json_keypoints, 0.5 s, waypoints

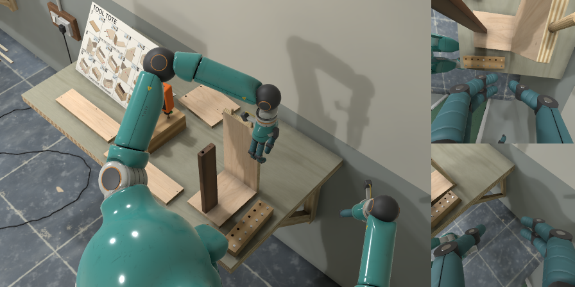R 586 -94 215, 22 49 -85, 91 -42 -1, 60, tips 0 -39 146, 12 38 147, -12 38 147. L 441 182 291, 0 1 -100, 94 34 0, 17, tips 0 18 145, 12 -17 147, -12 -16 146. Base. Camera -202 -713 1605, 31 58 -76, 86 -50 -3
{"right": {"points": [559.6, -152.1, 316.3, 549.6, -77.0, 215.0, 622.2, -110.6, 214.5], "thumb": [0.0, -39.0, 146.0], "index": [11.5, 38.1, 146.7], "middle": [-11.5, 38.0, 146.7]}, "left": {"points": [441.5, 180.6, 411.5, 458.8, 188.0, 291.5, 423.6, 175.4, 291.5], "thumb": [0.0, 17.9, 145.4], "index": [11.5, -16.8, 146.5], "middle": [-11.5, -16.5, 146.3]}, "base": [0.0, 0.0, 0.000]}

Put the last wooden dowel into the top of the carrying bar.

{"right": {"points": [559.6, -152.0, 316.1, 549.6, -77.0, 214.7, 622.3, -110.6, 214.3], "thumb": [0.0, -39.3, 146.0], "index": [11.5, 38.2, 146.9], "middle": [-11.5, 37.9, 147.0]}, "left": {"points": [433.9, 174.4, 204.0, 451.4, 182.0, 84.0, 417.4, 165.6, 84.0], "thumb": [0.0, 18.7, 145.9], "index": [11.5, -17.4, 146.8], "middle": [-11.5, -16.2, 146.5]}, "base": [0.0, 0.2, 0.000]}
